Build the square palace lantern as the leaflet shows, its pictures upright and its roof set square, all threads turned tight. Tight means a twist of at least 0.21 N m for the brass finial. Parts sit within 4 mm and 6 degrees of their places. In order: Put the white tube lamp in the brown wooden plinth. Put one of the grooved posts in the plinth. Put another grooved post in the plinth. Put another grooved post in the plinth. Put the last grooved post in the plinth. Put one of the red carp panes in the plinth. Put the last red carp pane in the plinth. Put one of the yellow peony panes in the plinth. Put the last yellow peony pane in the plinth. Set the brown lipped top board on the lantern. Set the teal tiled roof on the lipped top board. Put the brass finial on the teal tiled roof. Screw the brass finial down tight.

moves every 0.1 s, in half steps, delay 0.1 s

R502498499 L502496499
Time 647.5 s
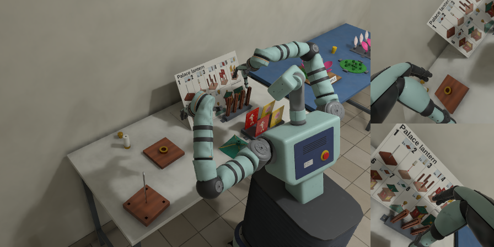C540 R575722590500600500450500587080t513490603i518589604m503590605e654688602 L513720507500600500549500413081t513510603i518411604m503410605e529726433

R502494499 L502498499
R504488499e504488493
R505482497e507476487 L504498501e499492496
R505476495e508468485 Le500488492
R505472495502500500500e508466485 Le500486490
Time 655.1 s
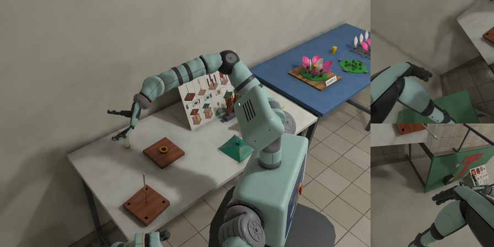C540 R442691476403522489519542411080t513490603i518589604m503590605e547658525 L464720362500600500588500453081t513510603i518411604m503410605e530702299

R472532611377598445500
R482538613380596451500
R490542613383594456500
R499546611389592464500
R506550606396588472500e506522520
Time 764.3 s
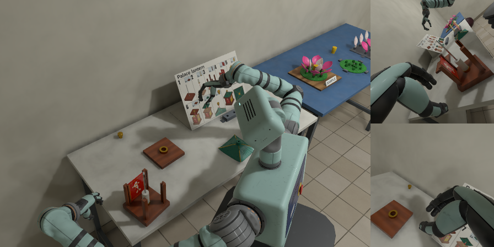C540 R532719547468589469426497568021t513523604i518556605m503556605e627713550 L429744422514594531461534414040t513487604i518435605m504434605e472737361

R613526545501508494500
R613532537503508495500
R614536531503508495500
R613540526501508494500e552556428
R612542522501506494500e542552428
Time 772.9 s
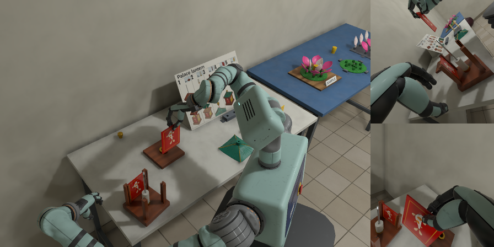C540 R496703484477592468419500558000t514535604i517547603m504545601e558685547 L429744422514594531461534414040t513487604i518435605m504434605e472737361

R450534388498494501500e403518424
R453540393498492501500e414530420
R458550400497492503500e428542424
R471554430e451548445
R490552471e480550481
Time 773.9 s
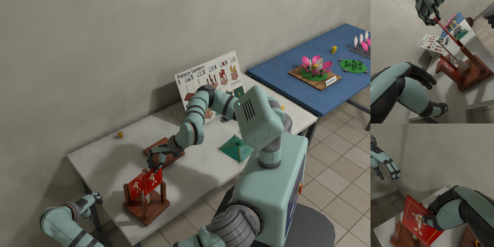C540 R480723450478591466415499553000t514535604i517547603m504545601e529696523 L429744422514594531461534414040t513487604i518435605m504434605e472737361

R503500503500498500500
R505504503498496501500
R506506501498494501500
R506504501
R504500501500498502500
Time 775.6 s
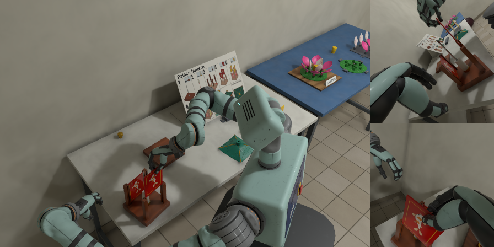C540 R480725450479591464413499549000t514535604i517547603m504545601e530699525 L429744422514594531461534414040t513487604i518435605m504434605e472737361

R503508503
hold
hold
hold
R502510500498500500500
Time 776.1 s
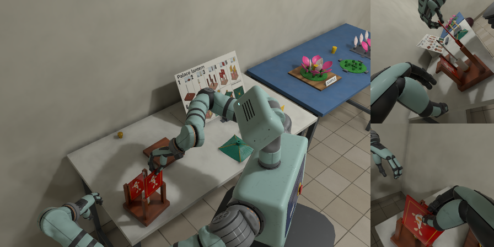C540 R480727450479591464413499549000t514535604i517547603m504545601e530701525 L429744422514594531461534414040t513487604i518435605m504434605e472737361

R500528502497500497500
R499544504
R501556502
R504562501
R504566501
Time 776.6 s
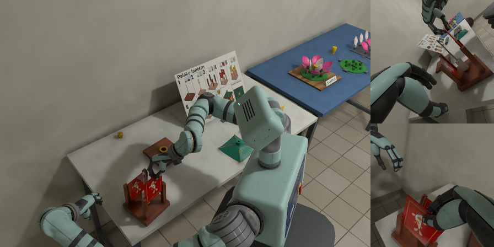C540 R480737451480591463413501549000t514535604i517547603m504545601e531708526 L429744422514594531461534414040t513487604i518435605m504434605e472737361

R504566501
R504560501
R504544501
R504526501
R504510499
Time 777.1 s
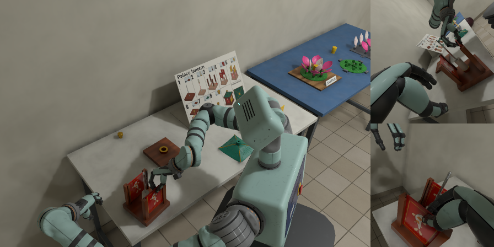C540 R480754451480591463413501549000t514535604i517547603m504545601e534721526 L429744422514594531461534414040t513487604i518435605m504434605e472737360

hold
R502498500
hold
Rt500505498i500497499
Rt500502500i500499500m500499500
Rt500499500i500501500m500501500
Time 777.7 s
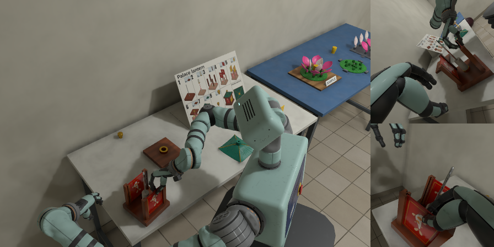C540 R480756451480591463413501549000t514534604i518547603m504545601e534722525 L429744422514594531461534414040t513487604i518435605m504434605e472737361

Rt500499500i500501500m500502500
Rt500498500i500502500m500503500
Ri500502500
Rm500501500
Rt499496500i500502501m500501502
Rt499495500i500502501m500503502
Ri500502501m499504503
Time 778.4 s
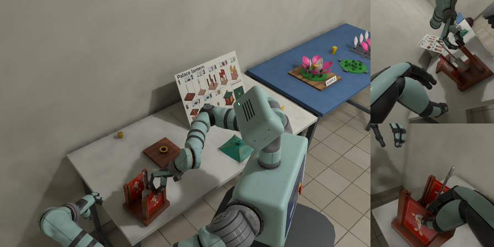C540 R480756451480591463413501549006t514530604i518550604m504548603e534723525 L429744422514594531461534414040t513487604i518435605m504434605e472737361

Rt499497500i500501501
Ri500501501
Rm500501501
R504494501t500497500i500503500m500504500
R504476501t500496500i500504500m500505500
R503456505
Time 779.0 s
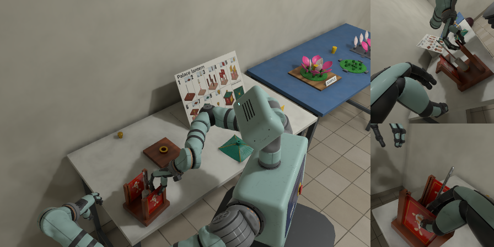C540 R480756451480591463413501549013t513526604i518552605m503552605e534722525 L429744422514594531461534414040t513487604i518435605m504434605e472737361

R508440520502500499500
R514434544505502497500
R521446579509504496500
R529462605512506493500
R532474618512506491500e570474570
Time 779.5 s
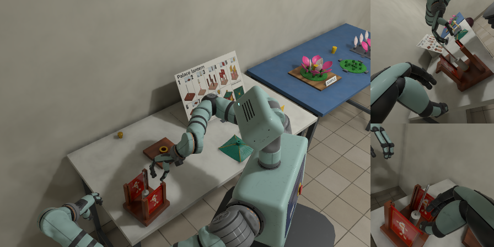C540 R482743458481592465414501550021t513523604i518556605m503557605e537711533 L429744422514594531461534414040t513487604i518435605m504434605e472737361

R531480620514506491500
R531482620514506491500
R531482620514506491500
R531484620514508491500
R533484621514508491500
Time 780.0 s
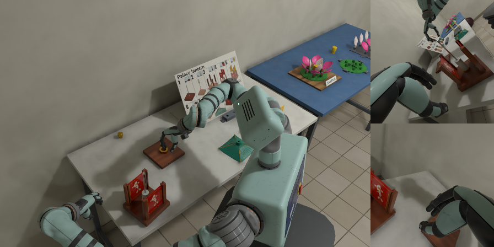C540 R490737490486596478416501555021t513523604i518556605m503557605e560704550 L429744422514594531461534414040t513487604i518435605m504434605e472737360

R538486620515506489500
R543488615515506489500
R550488612515508489500e585484514
R557490608515508489500
R566494604515508489500
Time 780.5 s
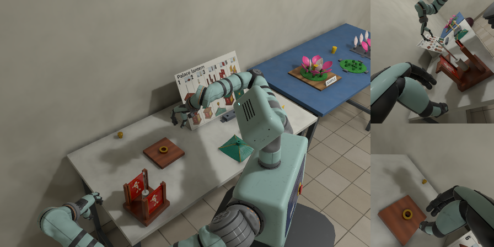C540 R502734526495600492420501561021t513523604i518556605m503557605e585697557 L429744422514594531461534414040t513487604i518435605m504434605e472737361

R574496597515508489500
R581500591515508487500
R589502584515508487500
R595504578515508487500
R599506570515508489500
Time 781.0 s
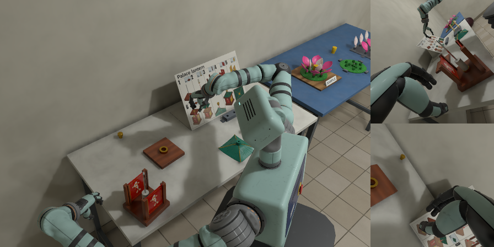C540 R521734551505600504425501566021t513523604i518556605m503557605e612686553 L430744422514594531461534414040t513487604i518435605m504434605e472737361

R605510561513506489500
R610512555513506487500
R612514547513508487500e552444436
R614516541511508488500e546454437
R616516539511506488500e537460439
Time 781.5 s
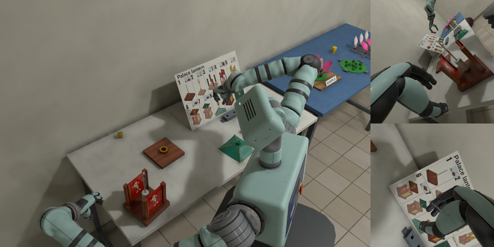C540 R553737570518597517430500571021t513523604i518556605m503557605e631667536 L430744422514594531461534414040t513487604i518435605m504434605e472737361

R617516537511506488500e531466446
R617518536511508488500e525476453
R617520536511508488500e520484459
R615520535509506488500e518492467
R615522537509506488500
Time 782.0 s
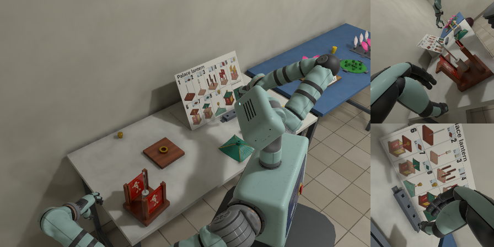C540 R586743581529592526434500575021t513523604i518556605m503557605e640658521 L430744422514594531461534414040t513487604i518435605m504434605e472737361

R606532537509506488500
R595542534509506490500
R563548529
R534548520
R521544515
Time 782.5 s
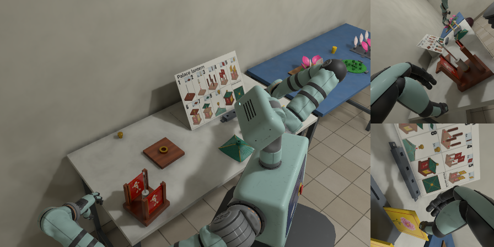C540 R612753590538587530437500578021t513523604i518556605m503557605e645663519 L430744422514594531461534414040t513487604i518435605m504434605e472737361

R516534512
R507516506
R502502499
hold
hold
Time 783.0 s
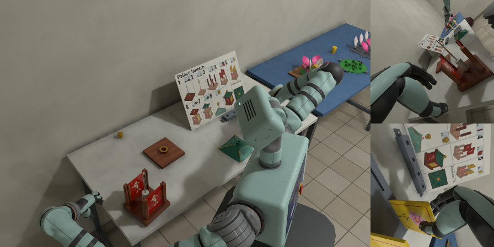C540 R616761593538587530438500578021t513523604i518556605m503557605e646668523 L430744422514594531461534414040t513487604i518435605m504434605e472737361

hold
hold
hold
R499498498
hold
hold
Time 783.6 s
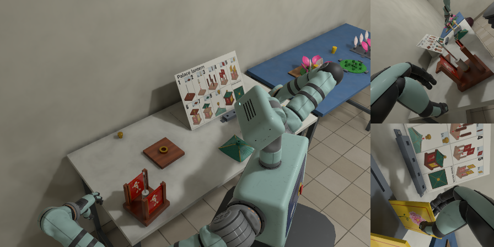C540 R615761593538587530438500578021t513523604i518556605m503557605e646668523 L430744422514594531461534414040t513487604i518435605m504434605e472737361

hold
Rt499502501i501498500m500498500
Rt499503500i501495499m500496498
Rt500504500m500496498
Rt500505500i500495499m500496499
Rt501505500i500496499m500497500
Rt501505499i500496499m500497499
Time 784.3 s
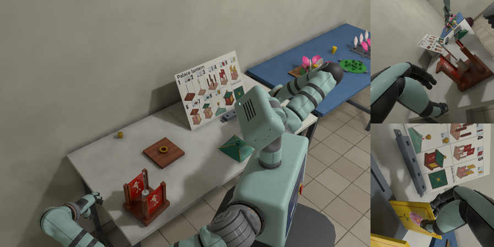C540 R615761593538587530438500578012t513526604i519551604m503552603e646668523 L430744422514594531461534414040t513487604i518435605m504434605e472737361

Rt501506499i499496499m500496499
Rt501506499i499497499
Ri499497499m500497499
Rt501505499i500496499m500497499
Rt500506498m500497499
Rt500507498m500497499
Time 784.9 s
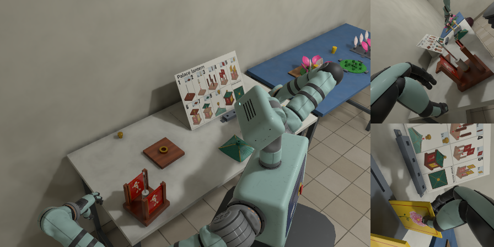C540 R615761593538587530438500578000t514534604i518546603m503547602e646668523 L430744422514594531461534414040t513487604i518435605m504434605e472737361

R502494499i500495498m501497499
R502482499m501497499
R500468498m501496498
R500458498
R502452499
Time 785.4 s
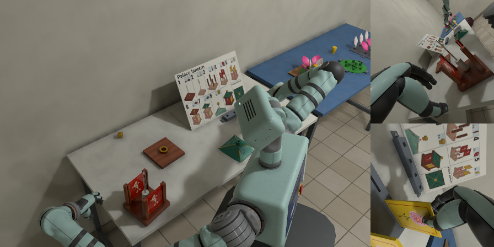C540 R616758593538587530438500578000t514534604i518545603m504546602e646666521 L430744422514594531461534414040t513487604i518435605m504434605e472737361

R502450499
R500452498
R500468498
hold
hold
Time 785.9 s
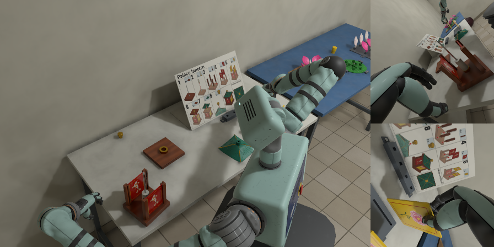C540 R615746593538587530438500578000t514534604i518545603m504545602e643657516 L430744422514594531461534414040t513487604i518435605m504434605e472737361

hold
hold
R481492492500496500500
R456486486500490500500e493496504
R427478479500484500500e486492507
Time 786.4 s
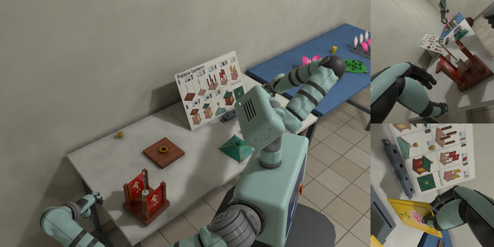C540 R612746592538587531436500577000t514534604i518545603m504545602e642657516 L430744422514594531461534414040t513487604i518435605m504434605e472737361

R402472473498480500500e479488511
R390470468499476498500
R386468467500474500500
R384468469500474500500
R386468469500474500500
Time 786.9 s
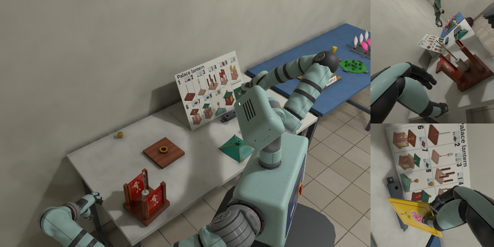C540 R584738585532587538421502562000t514534604i518545603m504545602e637654519 L429744422514594531461534414040t513487604i518435605m504434605e472737361

R386468467498474500500
R386468469498474500500
R386468469500474500500e474540560
R387468465500474502500e473560572
R388470461500474502500
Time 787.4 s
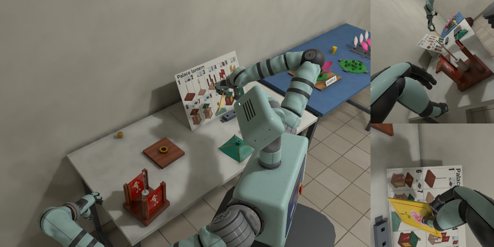C540 R551731577524587543409504541000t514534604i518545603m504545602e629658531 L429744422514594531461534414040t513487604i518435605m504434605e472737361

R389472456500474500500
R394474453500474500500
R397474447500474502500e400658577
R398474437502472500500
R398476427502470499500
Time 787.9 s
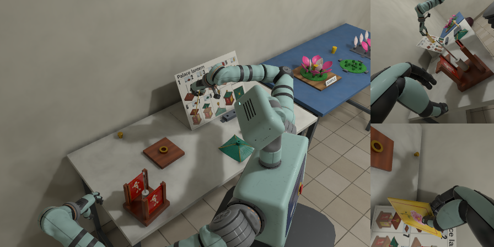C540 R521724564513588546402505517000t514534604i518545603m504545602e613692554 L430744422514594531461534414040t513487604i518435605m504434605e472737361

R403478422502470499500
R408480417502470500500
R416482411500472500500
R421486408500472500500
R426488403500472500500
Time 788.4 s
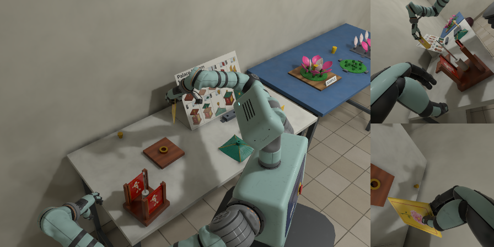C540 R494719542502587549401508490000t514534604i518545603m504545602e580704557 L429744422514594531461534414040t513487604i518435605m504434605e472737360

R433490400500472500500e403514465
R438494395500472500500
R445496393500472500500
R450496390500472500500
R452498388500472500500
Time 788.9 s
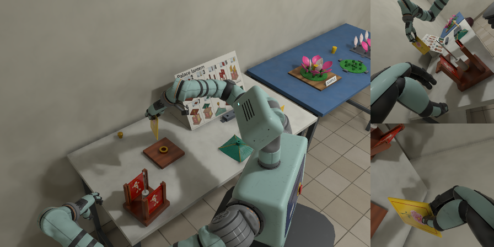C540 R475718514490587549407509464000t514534604i518545603m504545602e554705547 L429744422514594531461534414040t513487604i518435605m504434605e472737360

R454498389500474500500e426510438
R454498389500474502500
R454500389500474502500
R457500387498474500500
R458500388500474500500
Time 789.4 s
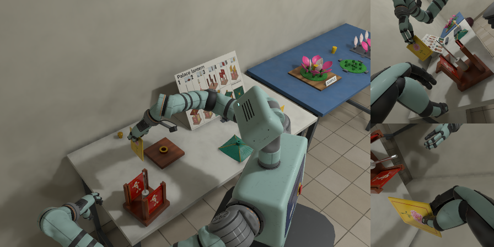C540 R460718482479586546419511442000t514534604i518545603m504545602e533705529 L429744422514594531461534414040t513487604i518435605m504434605e472737360

R462502389500474500500
R480504393498478501500
R502510402498482501500
R527512426500490502500e488516462
R545514449e496518483
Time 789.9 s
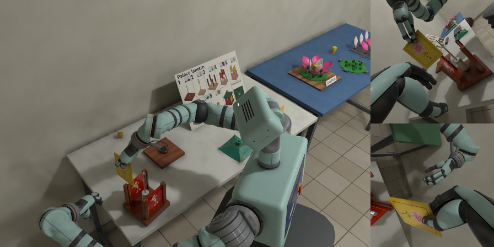C540 R454720453471586541432512427000t514534604i518545603m504545602e522704509 L429744422514594531461534414040t513487604i518435605m504434605e472737360

R546512463498498501500
R537510472
R522504485
hold
hold
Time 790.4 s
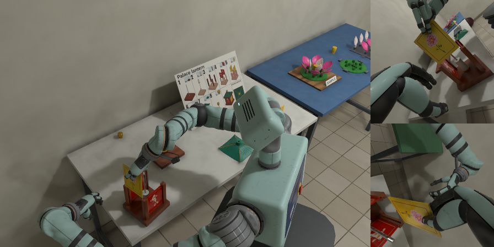C540 R463724445470586540433511426000t514534604i518545603m504545602e521706506 L429744422514594531461534414040t513487604i518435605m504434605e472737361

hold
hold
hold
R506496501
R505496503
hold
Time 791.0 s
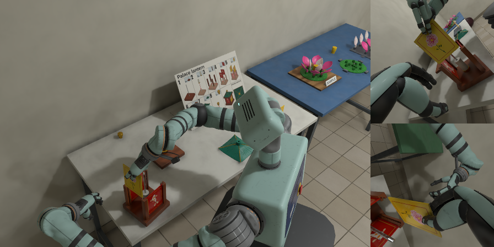C540 R463723445470587540433511426000t514534604i518545603m504545602e521706506 L429744422514594531461534414040t513487604i518435605m504434605e472737361

hold
hold
R507504504500502500500
R509510506500504500500
R507506506
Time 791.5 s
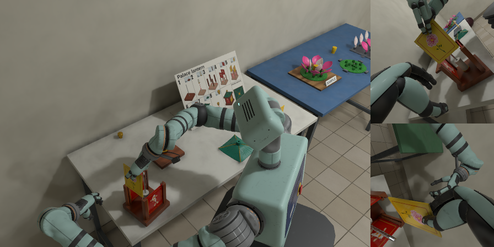C540 R463724445471587541433511427000t514534604i518545603m504545602e521706507 L429744422514594531461534414040t513487604i518435605m504434605e472737361

hold
hold
hold
R504504501
R504512501
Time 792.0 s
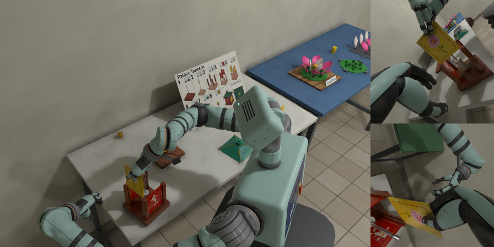C540 R464725446471587541432511428000t514534604i518545603m504545602e521707507 L429744422514594531461534414040t513487604i518435605m504434605e472737361

hold
R502498500501502502500
hold
R504496501500500500500
hold
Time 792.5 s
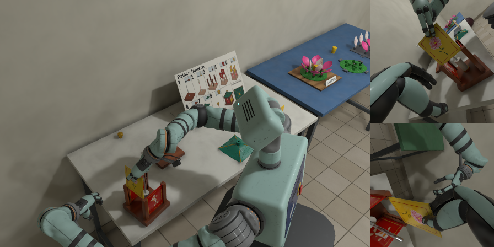C540 R463727446471586542431511428000t514534604i518545603m504545602e522708507 L429744422514594531461534414040t513487604i518435605m504434605e472737361

R504500501
R500508498502500499500
R499520496505500495500
R499540496505500497500
R501556496502500499500
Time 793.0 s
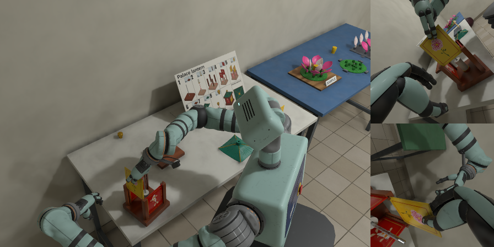C540 R463729446472586543432513428000t514534604i518545603m504545602e521709506 L429744422514594531461534414040t513487604i518435605m504434605e472737361

R502564499
R504568501
R504568501
R504562501
R504546501
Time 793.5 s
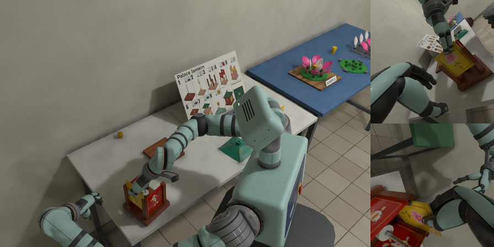C540 R463748445474586544432516429000t514534604i518545603m504545602e523720506 L429744422514594531461534414040t513487604i518435605m504434605e472737361

R504528501
R504510501
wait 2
R502498500t500504499i500498499m500498499
Rt499500500i500499500m500499500
Rt500499500i500501500m500501500
